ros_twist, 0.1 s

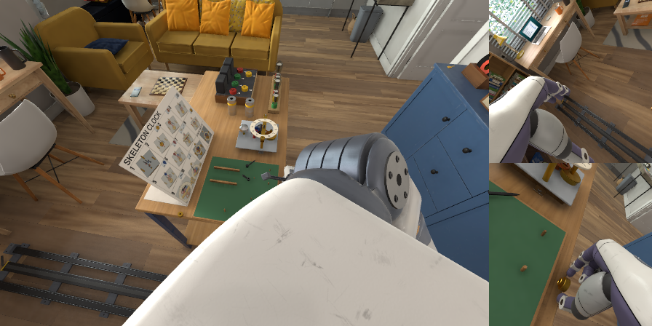R 203 -477 15, 0 0 -100, 42 -91 0, 17, tips 15 24 124, 15 69 126, 6 43 74, -10 40 66, -22 40 59. L 539 151 493, 0 0 -100, -100 0 0, 96, tips 15 12 123, 21 -106 124, 4 -106 125, -13 -107 122, -28 -104 102. Base. Head -52 55. Camera 95 -57 737, 36 -45 -82, -78 -62 0

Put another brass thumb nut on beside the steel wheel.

right_twist: {linear: {x: -0.003, y: 0.003, z: 0.000}, angular: {x: 0.00, y: 0.00, z: 0.00}}
right_gripper: {position: 0.015}
right_thumb: {thumb_x: 0.003, thumb_y: 0.021, thumb_z: -0.005}
right_index: {index_x: 0.001, index_y: -0.032, index_z: 0.000}
right_middle: {middle_x: 0.000, middle_y: 0.000, middle_z: 0.000}
right_ring: {ring_x: 0.000, ring_y: 0.000, ring_z: 0.000}
right_little: {little_x: 0.000, little_y: 0.000, little_z: 0.000}
left_twist: {linear: {x: 0.000, y: 0.000, z: 0.000}, angular: {x: 0.00, y: 0.00, z: 0.00}}
left_gripper: {position: 0.096}
left_thumb: {thumb_x: 0.000, thumb_y: 0.000, thumb_z: 0.000}
left_index: {index_x: 0.000, index_y: 0.000, index_z: 0.000}
left_middle: {middle_x: 0.000, middle_y: 0.000, middle_z: 0.000}
left_ring: {ring_x: 0.000, ring_y: 0.000, ring_z: 0.000}
left_little: {little_x: 0.000, little_y: 0.000, little_z: 0.000}
cmd_vel: {linear: {x: 0.000, y: 0.000}, angular: {z: 0.00}}
head: {pan: 0.00, tilt: 0.00}
